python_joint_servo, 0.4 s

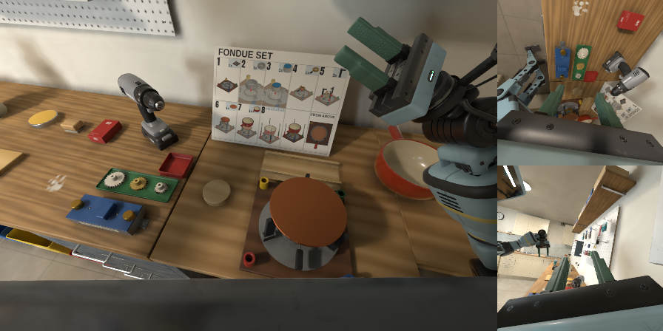R joints 49 40 -11 125 -60 30 114, 449 -145 397, 31 86 41, 80 -47 38, 43. L joints 98 80 -40 86 -69 112 89, 409 504 333, 20 -42 -88, 92 -23 32, 58. Torso joints 463. Base. Camera 154 -1 495, 63 0 -77, -1 -100 0
right.servo_j([0.848, 0.693, -0.190, 2.187, -1.047, 0.522, 1.984])
right.gripper.move(0.043)
left.servo_j([1.705, 1.392, -0.695, 1.501, -1.212, 1.956, 1.555])
left.gripper.move(0.058)
torso.move(0.463)
base.move(0.000, 0.000, 0.000)

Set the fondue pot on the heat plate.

right.servo_j([0.866, 0.743, -0.231, 2.179, -1.097, 0.687, 1.808])
right.gripper.move(0.040)
